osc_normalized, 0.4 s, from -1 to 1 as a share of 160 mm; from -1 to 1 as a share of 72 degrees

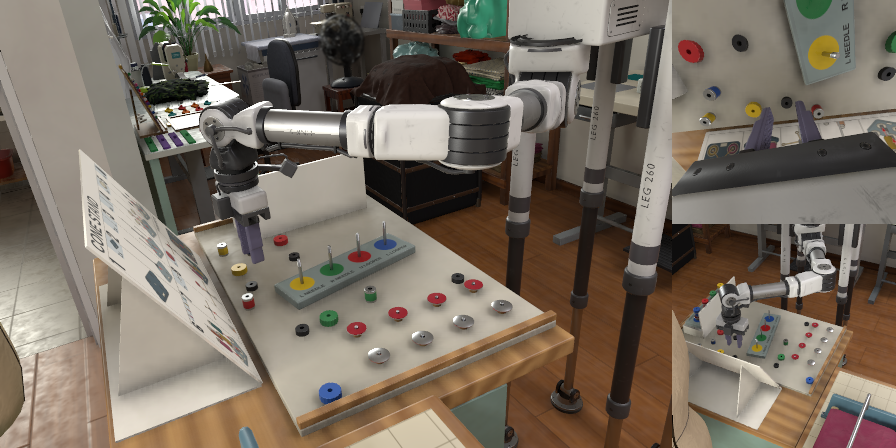R 806 -113 82, 0 0 -100, -1 100 0, 32. Base. Camera 1040 666 501, -41 -80 -44, -86 50 -10

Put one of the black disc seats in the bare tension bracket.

[0.062, 0.006, -0.141, 0.001, 0.005, 0.000, 0.41, 0.000, 0.000, 0.000]
